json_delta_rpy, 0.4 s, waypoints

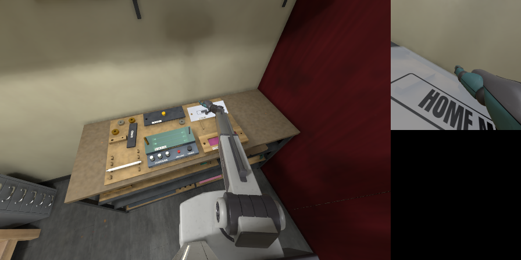R 909 12 818, 40 34 -85, 86 19 48, 0, tips 54 100 78, 22 31 62, 5 27 58, -11 26 55, -27 33 64. Base. Camera 28 164 1658, 60 -6 -80, -9 -100 0

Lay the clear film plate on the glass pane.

{"arm": {"position": {"x": 15.5, "y": 4.5, "z": -1.7}, "rotation": {"roll": -1.3, "pitch": 6.2, "yaw": -0.2}, "thumb": {"thumb_x": -1.0, "thumb_y": 0.0, "thumb_z": -1.0}, "index": {"index_x": 0.1, "index_y": 0.9, "index_z": -2.2}, "middle": {"middle_x": 0.0, "middle_y": 2.0, "middle_z": -1.1}, "ring": {"ring_x": 0.1, "ring_y": 0.5, "ring_z": -2.0}, "little": {"little_x": 0.1, "little_y": 0.6, "little_z": -0.5}}, "base": {"forward": 0.1, "left": 0.0, "turn_left": 0.0}}
